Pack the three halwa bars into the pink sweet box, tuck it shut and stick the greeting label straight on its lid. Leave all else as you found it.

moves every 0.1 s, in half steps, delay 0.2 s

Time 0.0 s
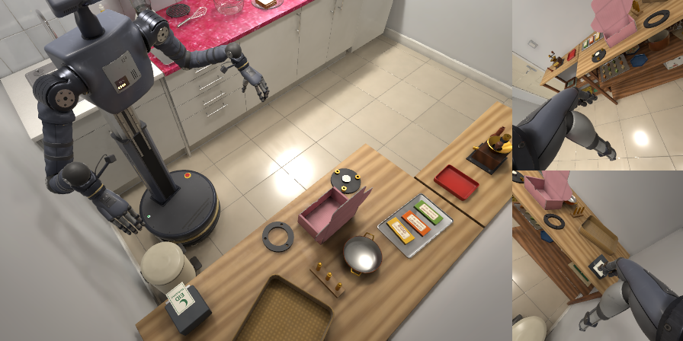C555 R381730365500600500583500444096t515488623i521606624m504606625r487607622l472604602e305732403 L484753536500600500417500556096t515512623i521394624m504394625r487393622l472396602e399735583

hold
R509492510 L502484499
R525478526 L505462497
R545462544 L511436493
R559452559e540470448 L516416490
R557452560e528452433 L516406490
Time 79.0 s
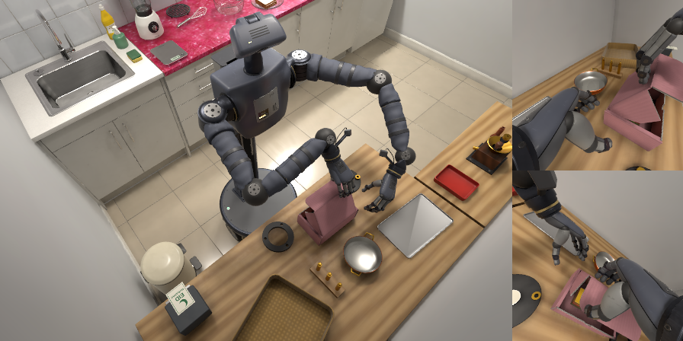C555 R569757408500600500561500421057t515511625i521583625m504583626r488583622l472586609e488727384 L598779402441581503508502600070t515496624i521411626m504411625r487410622l472409609e611706494

L465542493
Rt500501500 L480522503500500500500
L493506504
hold
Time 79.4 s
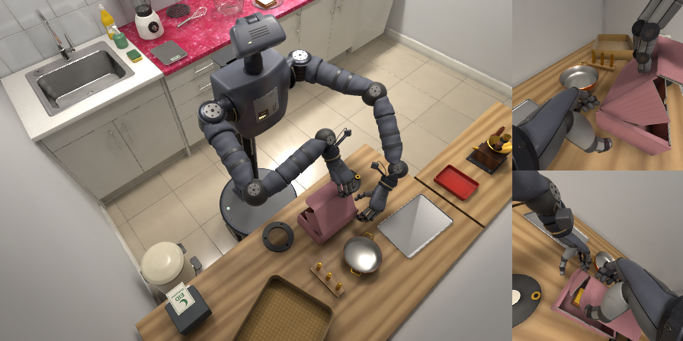C555 R569757408500600500561500421057t515511624i521583625m504583626r488583622l472586609e488727384 L591788398443582508514500599070t515496624i521411626m504411625r487410622l472409609e606713485

hold
hold
R500510500495500497500t500500501
R502520499490500492500 L501500502
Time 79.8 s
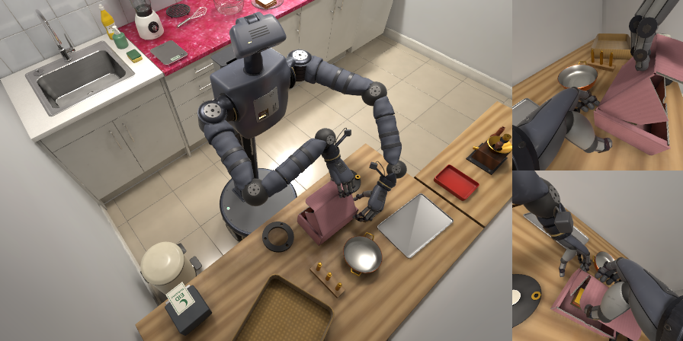C555 R569757408500600500561500421057t515511624i521583625m504583626r488583622l472586609e488727384 L590789398443582508514500599070t515496624i521411626m504411625r487410622l472409609e606713485

R501526498487500491500 L499500502
R503528495487500491500
R505530495492500494500 L499500502
R506532492
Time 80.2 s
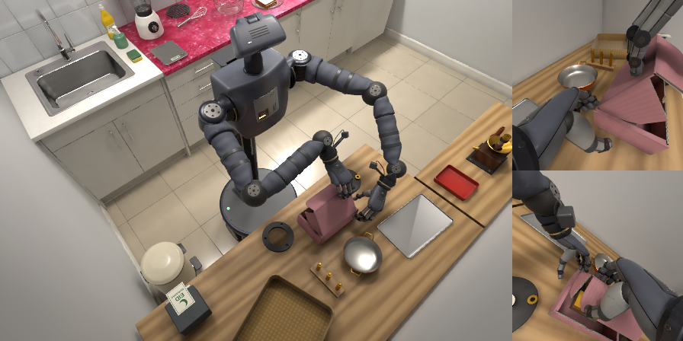C555 R570761407505600493561491421058t515510625i521583625m504583626r488583622l472586609e487729384 L590789399443582508514500599070t515496624i521411626m504411625r487410622l472409609e607713485

R508534490502500501500
R508536490505500503500i500499500r500498500l500497500 L498500501
R506536492t500505499i500497500m500498499r500494500l500494500
R504534493t501507499i500496500
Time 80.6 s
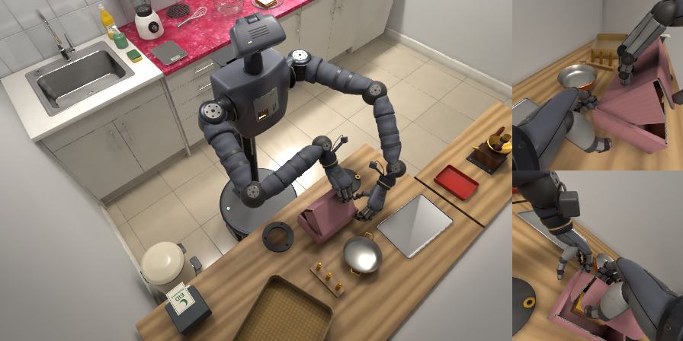C555 R571767405506599492561490421058t515510625i521583625m504583626r488583622l472586609e486732384 L590789399443582508514500599070t515496624i521411626m504411625r487410622l472409609e607713486

R501532498495500497500m500498500l500497500
R497534503490502492500t501507500i500496500m500498501r500499500l500498500e494512502 L500500500
R494534508485502489500t500504500i500498500
R492532508482500488500t500503500i500499500
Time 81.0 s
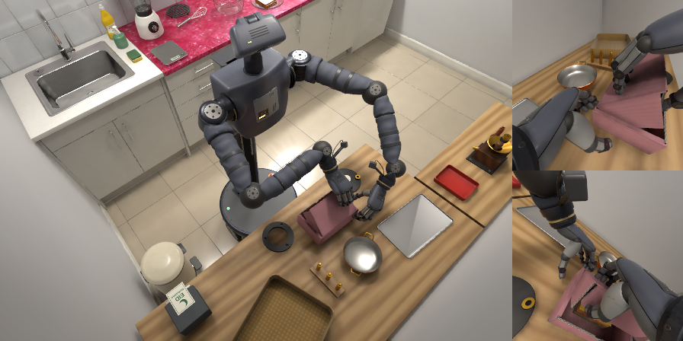C555 R572773405507599490560488421055t515512624i521581625m504582625r488578622l472580609e485735385 L589789399443582508514500599070t515496624i521410626m504411625r487410622l472409609e607712486

R492530508487500491500t501502500m500499500 Li500501499
R494526508495500495500t501502500i500500501 L501500498
R495524505t500502500
R495522505505500503500t500502500
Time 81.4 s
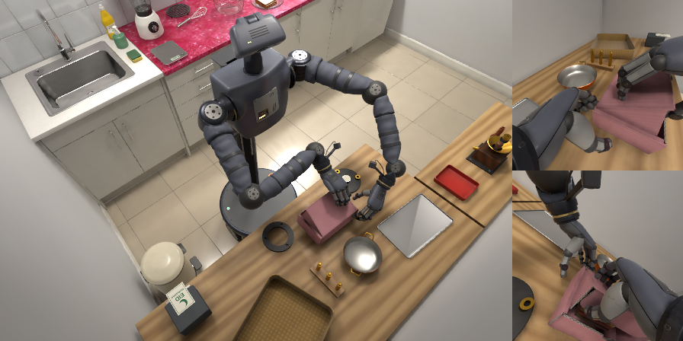C555 R571777406516596479558474423057t515510624i521581625m504582625r488578622l472579609e484738386 L589789399443582508514500599070t515496624i521410625m504411625r487410622l472409609e607712486

Ri500499499
R499512498t500504500r500501500 Li500501501
R499510498503500503500t500509500i500497500m500496500r500499500
Rt500511500i500496500 Li500500501
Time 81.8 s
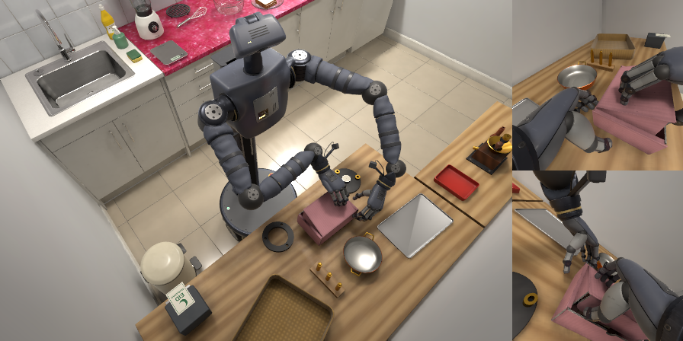C555 R570779407516597479558474423061t515507624i521582625m504583625r488578622l472579609e484739386 L589789399443582508514500599070t515496624i521411625m504411625r487410622l472409609e607712486

hold
hold
L501502498
Rt500506499i500497500
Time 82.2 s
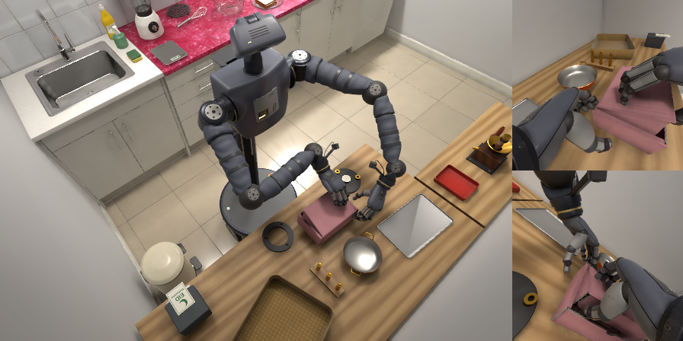C555 R570779407516597479559474423058t515510625i521581625m504584625r488579622l472579609e484740386 L590789399443582508514500599070t515496624i521410626m504411625r487410622l472409609e607712486

Rt500505499i500498500
Rt500504500m500497500
Rt500503500i500499500
hold
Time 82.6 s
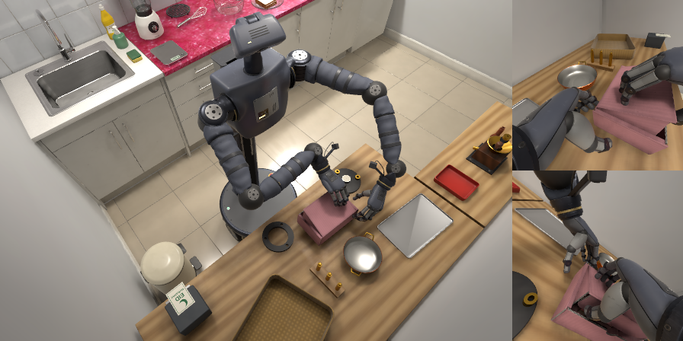C555 R570779407516597479559474423058t515510624i521581625m504583625r488578622l472579609e484740386 L590789399443582508514500599070t515496624i521411626m504411625r487410622l472409609e607713486

Rt500504500
R499508498507500504500t500504500i500499500m500498500r500501500
R498508501518500512500t500500501i500504501m500502501r500506500l500506501 L501502498
R497510503525502518500t500494500i500509500m500508501r500512500l500514499
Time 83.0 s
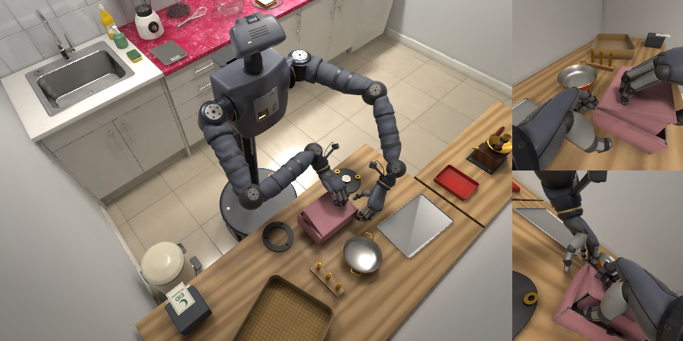C555 R570779407515597479559474423060t515508624i521582625m504584625r488579622l472579609e484740386 L590789399443582508514500599070t515496624i521411626m504411625r487410622l472409609e607713486

R498510501526500520500t500493500i500511500m500509501r500514500l500514498 L503502497
R500510500521500517500t500495500i500509500m500509501
R498510501518500514500t500497500l500504499 L503500495
R499510502515500511500i500501500m500505501
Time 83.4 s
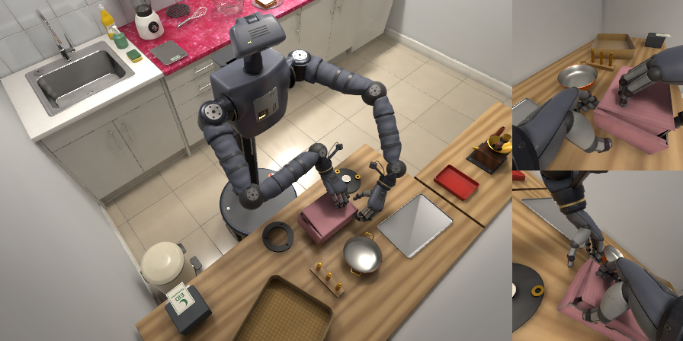C555 R569780408505600494561492421076t515501625i521592626m504592625r488592622l472593608e484739386 L590789399443582508514500599070t515496624i521411626m504411625r487410622l472409609e606713485

R498514501510500508500r500501500
R498514501m500503500e500498500 L500502500
R498516501505500503500
R500514500
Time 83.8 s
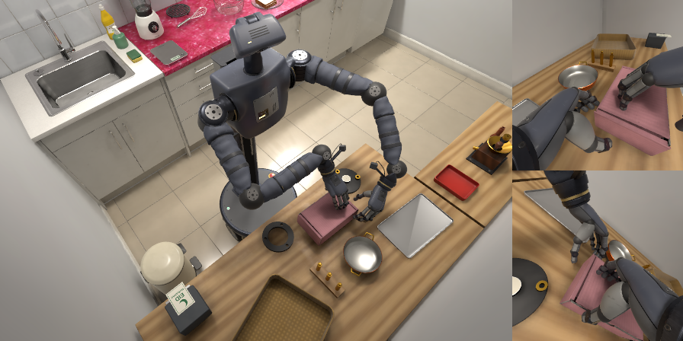C555 R568781409499600501561502421081t515499625i521595626m504595625r488595622l473594607e484739386 L590789398443582508514500599070t515496624i521411626m504411625r487410622l472409609e606713485

Rm500501501
hold
Ri500499500
R499512498503500503500m500500502
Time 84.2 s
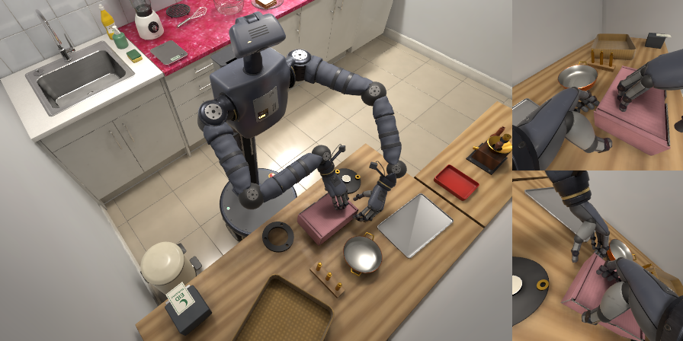C555 R568782409499600501561502420081t515499625i521595626m504596624r488595622l473594607e484739386 L590789398443582508514500599070t515496624i521411626m504411625r487410622l472409609e606713485

R500508500t500506500i500494500m500493501r500494500l500493502 L504498499
R498496501t500511500i500489500m500487501r500489500l500488502 L510490497
R498480499t500511500i500489500r500489500l500487501 L518476499
R494456493t500510500i500489500m500488500r500489500 L526454506
R485434489t500510500i500489500m500488500r500488500l500492499 L531432517
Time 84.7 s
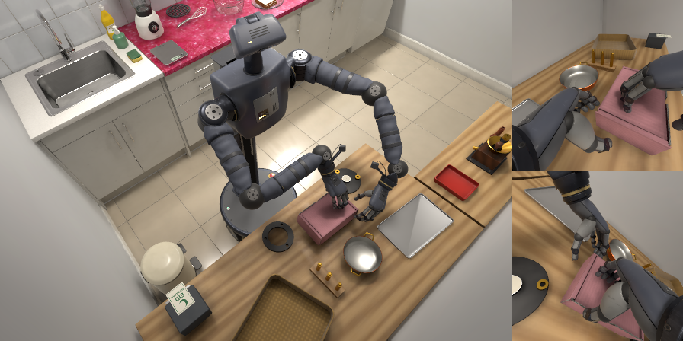C555 R568782409498600502561503420065t515507625i521586626m504587626r488587622l473583610e484739386 L591788398443582508514500599070t515496624i521411626m504411625r487410622l472409609e606713485

R468420479t500510500i500488500m500488500r500488500l500496500 L532418527
R457414470t500510500i500494500m500493500r500495500l500496500e467456467 L533414531
R454414466t500504500i500495500m500494500r500495500l500496500e465450468 L531412531
R457420468t500504500 L528418530
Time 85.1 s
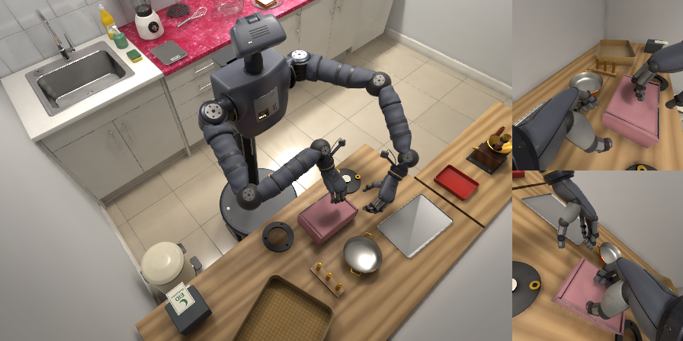C555 R564767406498600503561503420038t515519625i521572626m504572626r488572622l473575609e482734383 L598773402443582508514500599070t515496624i521411626m504411625r487410622l472409609e609705490

R462432473t500504499i500496499m500498499 L524430527
R475452482t500502500i500499500m500499500 L516452521
R489476490t500501500 L509476510
hold
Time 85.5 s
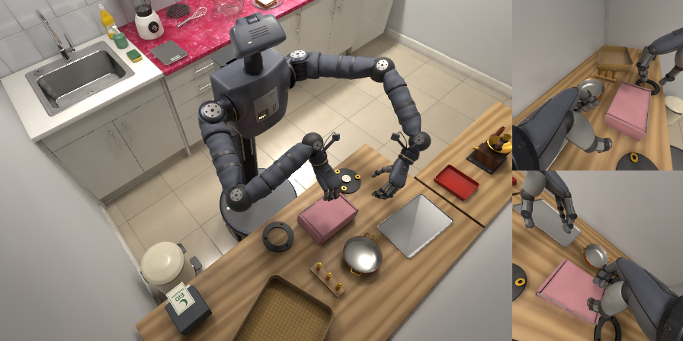C555 R555751399498600503561503421028t515525624i521568625m504568625r488569622l473571609e474724377 L604756409444582508514500599070t515496624i521411626m504411625r487410622l472409609e612693499

hold
hold
R499500502
hold
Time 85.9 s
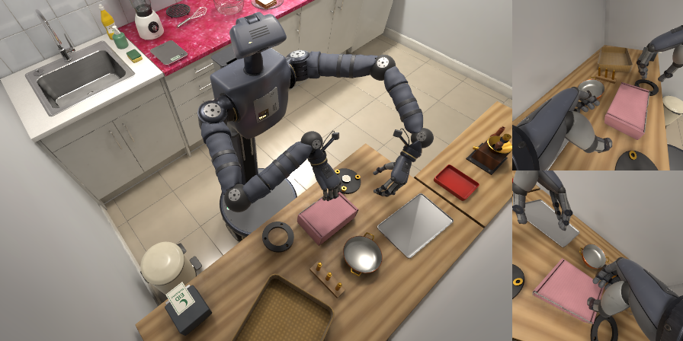C555 R554750398498600503561504421028t515525625i521568626m504568626r488569622l473571609e474723376 L604755409443582508514500599070t515496624i521411626m504411625r487410622l472409609e612693499

L498498501
L498498501
hold
hold
B499500497
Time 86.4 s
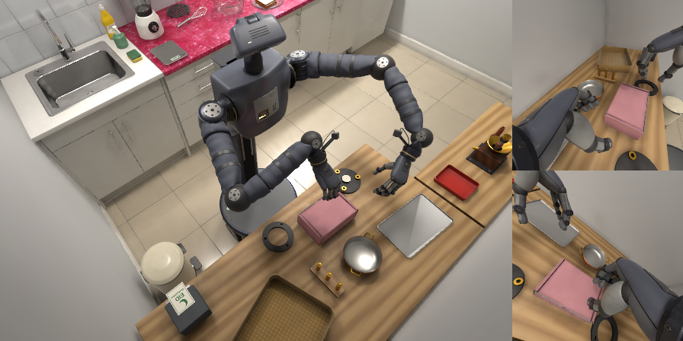C555 R554750399498600503561504421028t515525625i521568626m504568626r488569622l473571609e474723376 L604755409443582508514500599070t515496624i521411626m504411625r487410622l472409609e612692499

B497500488
B493500472
R495500497 L496498499 B488500456
L491498498 B485501444
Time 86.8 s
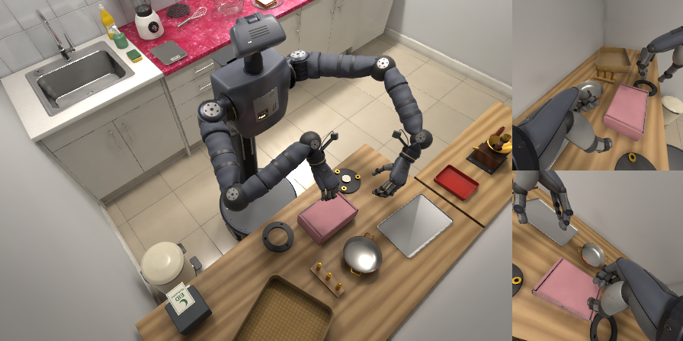C555 R552750398497600503559504419028t515525625i521568626m504568626r488569622l473571609e472724377 L602755407443582509516500599070t515496624i521411626m504411625r487410622l472409609e611692498

R492498500 B483501436
L496498499 B481501432
B481501433
B483501437
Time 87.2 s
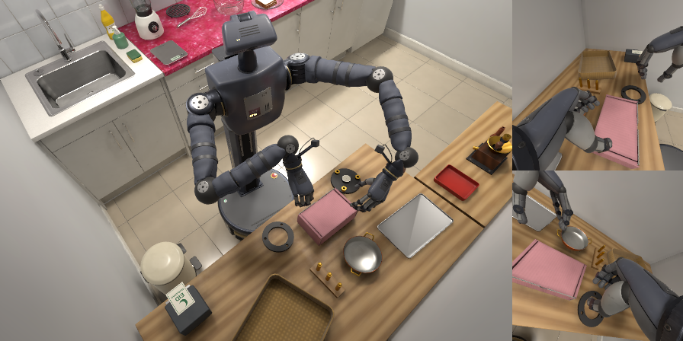C555 R527750392498600503543504410028t515525625i521568626m504568626r488569622l473571609e448724385 L578755392446582519533500594070t515496624i521411626m504411625r487410622l472409609e605692482

B485501444
B488500456
B492500470
L504500501 B497500486
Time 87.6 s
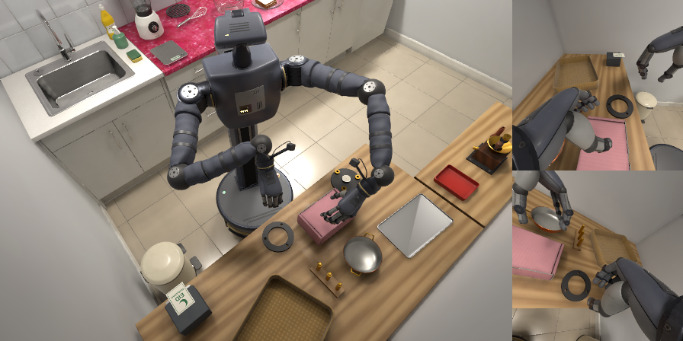C555 R503750391499600503527504404028t515525625i521568626m504568626r488569622l473571609e422724399 L552755382450582529550500587070t515496624i521411626m504411625r487410622l472409609e595692465

R508500500 L509502502
hold
hold
hold
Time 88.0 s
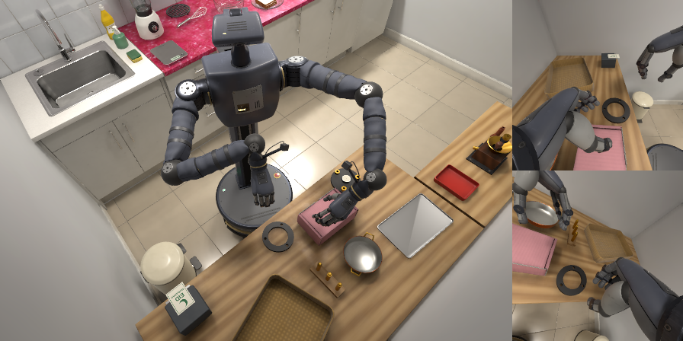C555 R499750392499600503523504403028t515525625i521568626m504568626r488569622l473571609e416724404 L548755381451582530553500585070t515496624i521411626m504411625r487410622l472409609e591692461

hold
hold
R500500500
hold
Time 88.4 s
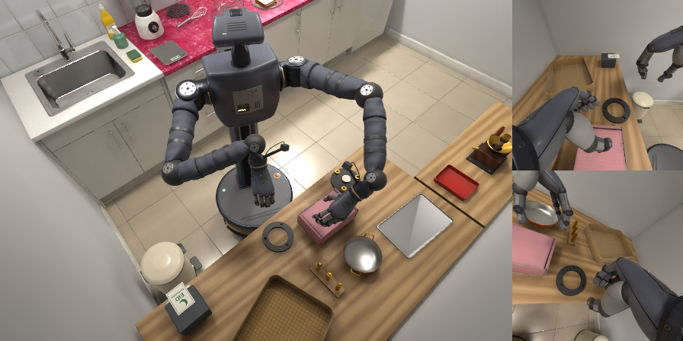C555 R498750392499600503523504403028t515525625i521568626m504568626r488569622l473571609e416724404 L548755381451582530553500585070t515496624i521411626m504411625r487410622l472409609e591692460

hold
hold
R478506487495498497500
R455512470488494495500
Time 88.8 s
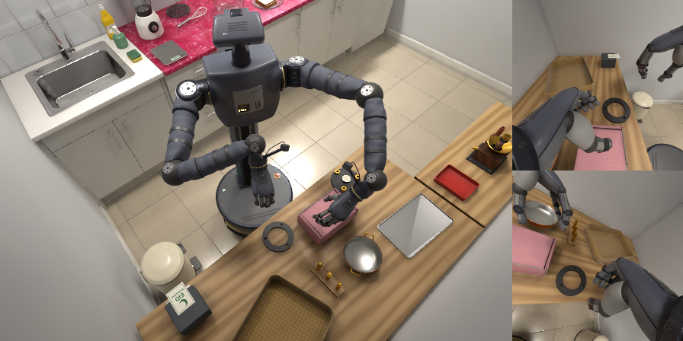C555 R498750392499600503523504403028t515525625i521568626m504568626r488569622l473571609e416724404 L548755381451582530553500585070t515496624i521411626m504411625r487410622l472409609e591692460

R431518456483490492500
R416520447481490490500
R411524445479490489500
R411524445479488489500e379502558
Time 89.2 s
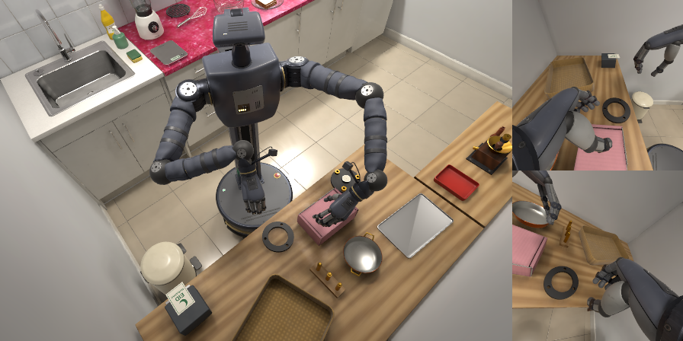C555 R488753384503600495528494404028t515525625i521568626m504568626r488569622l473571609e404725407 L548755381451582530553500585070t515496624i521411626m504411625r487410622l472409609e591692460

R413524444479488489500
R413524444479490489500
R413524444479488489500
R411524443479488489500
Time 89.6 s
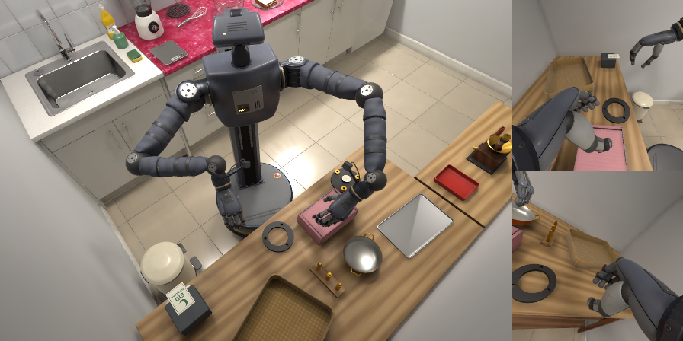C555 R470758371512597480534477409028t515525625i521568626m504568626r488569622l473571609e379727418 L548755381451582530553500585070t515496624i521411626m504411625r487410622l472409609e591693460

R413524442479490489500
R413526444479490489500
R415528444479488489500
R415528442479488489500
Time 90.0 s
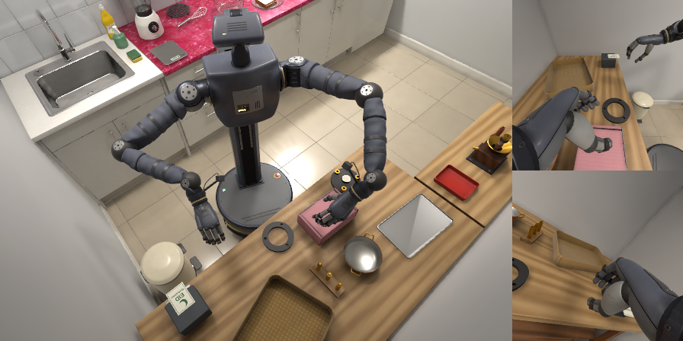C555 R451763359521592466539460417028t515525625i521568626m504568626r488569622l473571609e362725433 L548755381451582530553500585070t515496624i521411626m504411625r487410622l472409609e591693460

R415528442479488489500
R415530444479488489500
R417532443479488489500
R417534443479490489500
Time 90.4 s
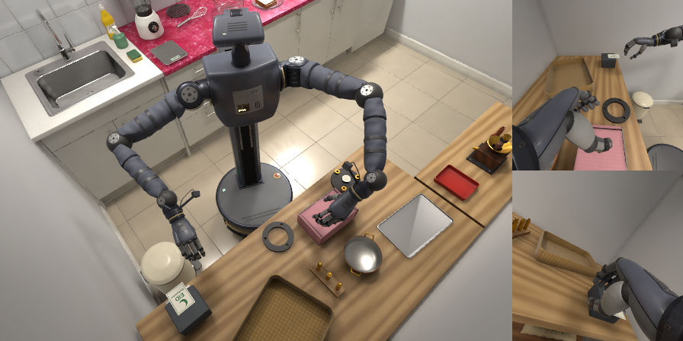C555 R433769346531584455542445428028t515525625i521568626m504568626r488569622l473571609e355724441 L548755381451582530553500585070t515496624i521411626m504411625r487410622l472409609e591693460

R415534444479490489500
R418534445481490490500
R430528452483490492500e535546476
R445522463486494493500e535540476
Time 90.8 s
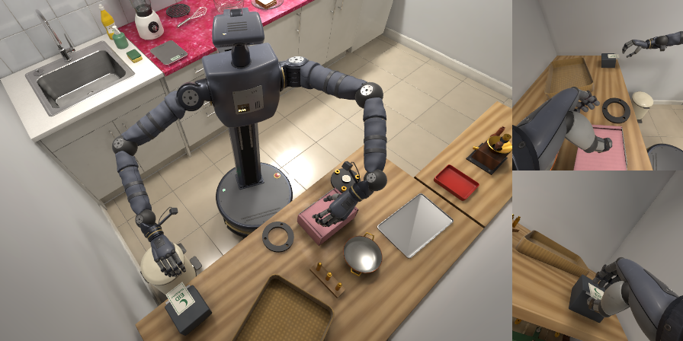C555 R413776332543572445543431442028t515525625i521568626m504568626r488569622l473571609e358734442 L548755381451582530553500585070t515496624i521411626m504411625r487410622l472409609e591693460

R470514481493498496500
R490502492
R500498500498500501500
hold
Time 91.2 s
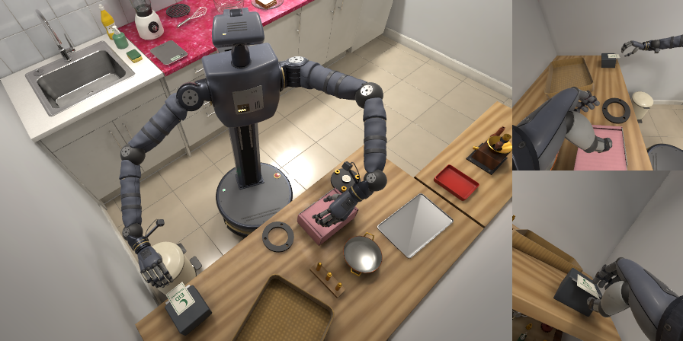C555 R406779327547567443542426448028t515525625i521568626m504568626r488569622l473571609e363739439 L548755381451582530553500585070t515496624i521411626m504411625r487410622l472409609e591692460

R500498500500500500500
hold
hold
hold
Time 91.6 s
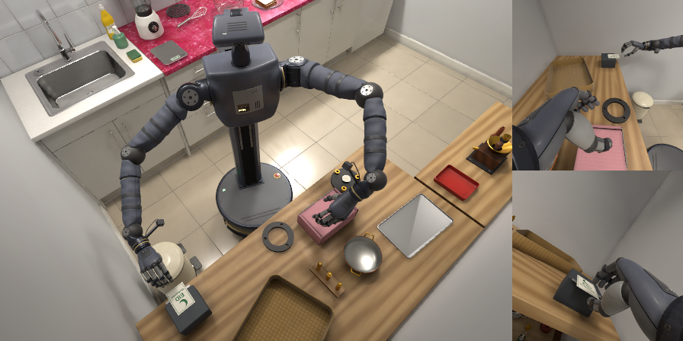C555 R406779327547567442542426448028t515525625i521568626m504568626r488569622l473571609e363739439 L548755381451582530553500585070t515496624i521411626m504411625r487410622l472409609e591692460

hold
R501500502
R501500502 L502500499
R501498502
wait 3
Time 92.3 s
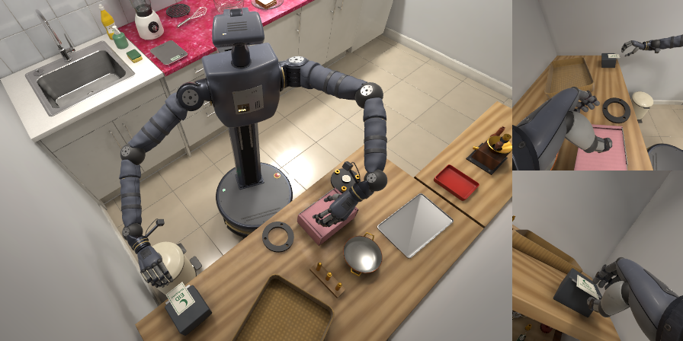C555 R406779327547567442542426448028t515525625i521568626m504568626r488569622l473571609e363739439 L548755381451582530553500585070t515496624i521411626m504411625r487410622l472409609e591693460

R505508495
R510516489500502500500
R514522482500504500500
R513524480
R515520479500502500500
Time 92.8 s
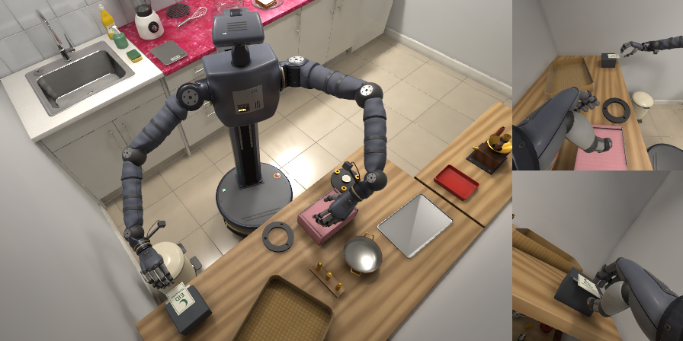C555 R408782325546567442541426448028t515525625i521568626m504568626r488569622l473571609e366741437 L548755381451582530553500585070t515496624i521411626m504411625r487410622l472409609e591693460

R515512478
R517504477
R518500481
R514500484
